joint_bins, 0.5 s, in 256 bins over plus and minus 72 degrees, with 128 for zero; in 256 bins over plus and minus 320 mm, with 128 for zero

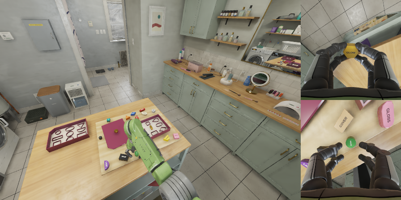R joints -35 6 61 35 136 127 -94, 485 114 55, 0 0 -100, -10 -99 0, 40, tips 18 -28 146, 18 28 147, -18 28 147, -18 -28 147. L joints 74 23 51 30 133 129 -121, 228 747 81, 0 -1 -100, 100 1 0, 19, tips 18 18 146, 18 -17 146, -18 -17 146, -18 18 146. Torso joints 768. Base. Head 0 37. Camera 120 39 752, 80 -1 -60, 0 -100 2

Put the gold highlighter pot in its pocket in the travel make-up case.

128 128 123 129 132 122 128 82 128 128 128 128 128 128 128 128 128 128 128 128 128 128 128 128 128 128 128 9 128 128 128 128 128 128 128 128 128 128 128 128 128 128 128 128 128 128
